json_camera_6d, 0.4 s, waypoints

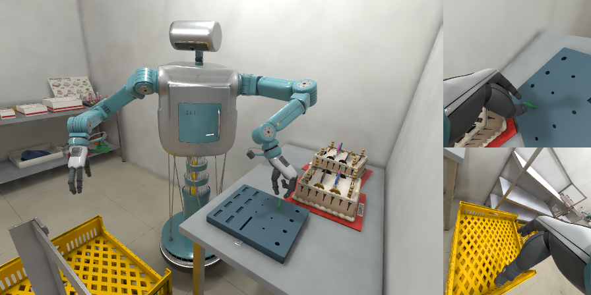R -532 133 841, -5 92 38, 19 39 -90, 96, tips 15 -12 123, 21 106 124, 4 106 125. L 215 164 780, -5 92 39, -81 -26 52, 7, tips 15 -31 124, 15 -62 126, 6 -44 74. Base. Camera 506, 5 -92 -38
{"right": {"position": [-0.532, 0.133, 0.841], "rotation": [0.980, -0.024, 0.198, 0.192, 0.385, -0.903], "gripper": 0.096, "thumb": [0.015, -0.012, 0.123], "index": [0.021, 0.106, 0.124], "middle": [0.004, 0.106, 0.125]}, "left": {"position": [0.215, 0.164, 0.780], "rotation": [-0.580, 0.287, -0.762, -0.813, -0.262, 0.520], "gripper": 0.007, "thumb": [0.015, -0.031, 0.124], "index": [0.015, -0.062, 0.126], "middle": [0.006, -0.044, 0.074]}, "base": [0.000, 0.000, 0.000]}

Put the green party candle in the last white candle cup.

{"right": {"position": [-0.533, 0.132, 0.840], "rotation": [0.980, -0.024, 0.198, 0.192, 0.384, -0.903], "gripper": 0.096, "thumb": [0.015, -0.012, 0.123], "index": [0.021, 0.106, 0.124], "middle": [0.004, 0.106, 0.125]}, "left": {"position": [0.213, 0.199, 0.795], "rotation": [-0.582, 0.281, -0.763, -0.812, -0.260, 0.523], "gripper": 0.008, "thumb": [0.015, -0.031, 0.125], "index": [0.015, -0.062, 0.126], "middle": [0.006, -0.044, 0.074]}, "base": [0.000, 0.000, 0.000]}
